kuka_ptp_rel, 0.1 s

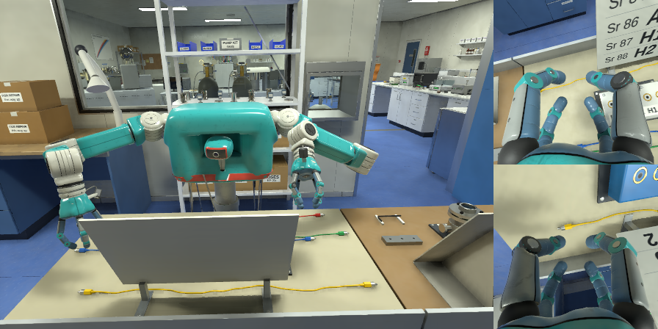R joints 54 66 -40 98 80 -87 2, 514 -346 146, 21 12 -97, 78 58 24, 39, tips 0 -26 123, 26 0 123, 0 26 123, -26 0 123. L joints 46 57 -28 131 -136 93 1, 493 255 227, 73 -6 -69, 32 -86 41, 39, tips 0 27 123, 26 0 123, 0 -26 123, -26 0 123. Torso joints 471. Base. Camera 1118 79 582, -93 2 -36, 3 100 -2

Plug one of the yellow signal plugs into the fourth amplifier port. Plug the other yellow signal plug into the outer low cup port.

R: PTP_REL {A1 1.30, A2 -1.28, A3 -1.63, A4 -1.48, A5 -0.89, A6 -1.39, A7 -3.44}
R: GRIP(39.5)
L: PTP_REL {A1 -0.25, A2 -0.65, A3 -0.06, A4 -0.79, A5 -1.17, A6 1.27, A7 2.76}
L: GRIP(39.5)
